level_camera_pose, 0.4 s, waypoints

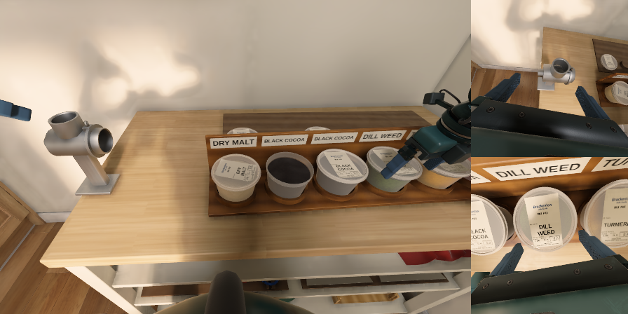R 404 332 339, -3 98 18, 97 -1 22, 110. L -395 159 291, 8 71 70, 99 0 -10, 110. Base. Head -2 41. Camera 1249, 0 66 75, 100 0 0
R601583335497598518597499522110 L401540323508571570599500490110 B500500500 E500500

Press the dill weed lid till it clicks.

R600579337496597524598499522071
